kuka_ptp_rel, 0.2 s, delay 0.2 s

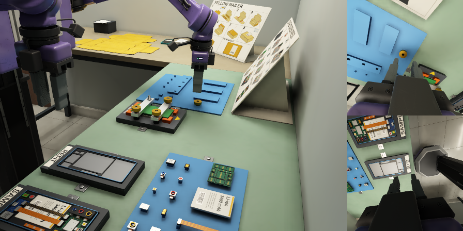R joints 146 71 42 131 74 102 -70, 380 -268 157, 0 0 -100, -100 0 0, 33. L joints 108 25 57 75 -42 -84 80, 592 155 72, 0 0 -100, 24 -97 0, 37. Torso joints 698. Base. Camera 785 -702 411, -27 85 -46, 95 32 4

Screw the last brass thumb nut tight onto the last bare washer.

R: PTP_REL {A1 0.10, A2 0.06, A3 0.00, A4 0.07, A5 -0.02, A6 0.09, A7 -0.01}
L: PTP_REL {A1 -1.03, A2 0.21, A3 0.71, A4 -0.33, A5 -0.96, A6 0.02, A7 0.58}
